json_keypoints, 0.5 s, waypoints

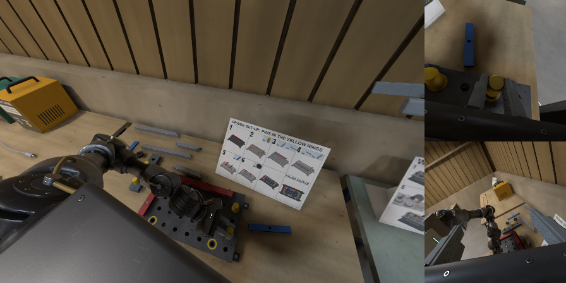R 465 -98 595, -7 99 -11, 97 5 -23, 110. L 302 72 96, 15 -77 -62, -98 -19 0, 24. Base. Camera 120 40 727, 61 35 -72, 50 -87 0
{"right": {"points": [474.1, -217.2, 608.5, 402.0, -101.3, 609.4, 528.6, -95.3, 580.1]}, "left": {"points": [283.8, 164.8, 170.4, 280.1, 67.9, 96.4, 323.4, 76.2, 96.4]}, "base": [0.0, 0.0, 0.000]}

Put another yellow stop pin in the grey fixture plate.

{"right": {"points": [474.0, -217.2, 608.5, 402.0, -101.3, 609.4, 528.5, -95.4, 580.2]}, "left": {"points": [283.1, 165.2, 152.1, 291.2, 70.5, 78.1, 311.0, 74.3, 78.2]}}
